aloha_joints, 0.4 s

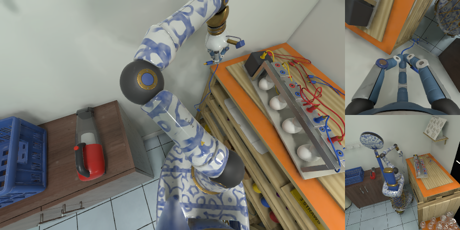R joints -66 54 -102 98 -137 -78 31, 507 -20 1051, 13 -32 -94, -35 87 -34, 0, tips 0 -5 148, 5 4 149, -6 4 149. Torso joints 474. Base. Head 3 63. Camera 3 154 1478, 45 2 -89, 5 -100 0
[-1.149, 0.950, -1.782, 1.707, -2.391, -1.360, 0.541, 0.00, 0.000, -0.005, 0.148, 0.005, 0.004, 0.149, -0.006, 0.004, 0.149, 0.474, 0.000, 0.000, 0.000, 0.051, 1.098]

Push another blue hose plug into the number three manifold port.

[-1.151, 0.955, -1.773, 1.720, -2.386, -1.346, 0.541, 0.11, 0.000, 0.011, 0.138, -0.016, -0.009, 0.133, 0.015, -0.008, 0.134, 0.516, 0.000, 0.000, 0.000, 0.049, 1.098]
